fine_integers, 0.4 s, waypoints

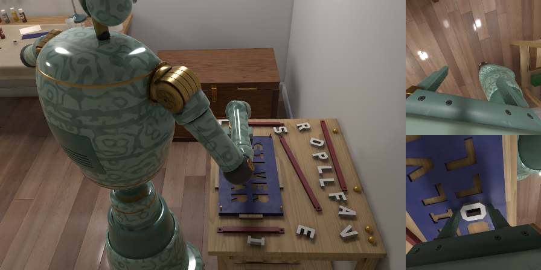R 337 -273 32, 0 0 -100, -50 86 0, 62. L 349 383 73, 0 0 -100, 0 -100 0, 110. Base. Camera -609 -770 1055, 62 43 -65, 54 -84 -5
33731,-27314,3164,8154,-30296,27,6217,34878,38328,7328,31416,12,-13,11000,0,0,0

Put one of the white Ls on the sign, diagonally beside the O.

33731,-27314,5164,8329,-30245,-4,6274,34876,38333,7361,31416,12,-8,11000,-34,-27,6
